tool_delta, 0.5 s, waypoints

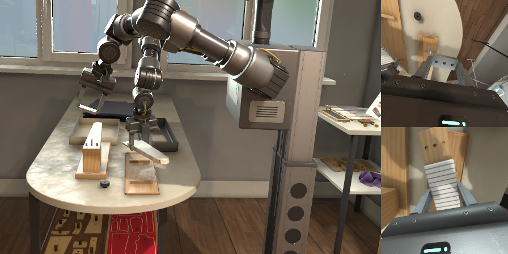R -164 523 1666, -5 96 27, 89 -8 45, 61. L -326 342 1495, -33 94 8, -94 -32 -14, 57. Base. Camera 614, 1 25 97, 100 -6 0

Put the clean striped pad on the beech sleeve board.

R522502416509487430489 L500500500500500500490 B500500500
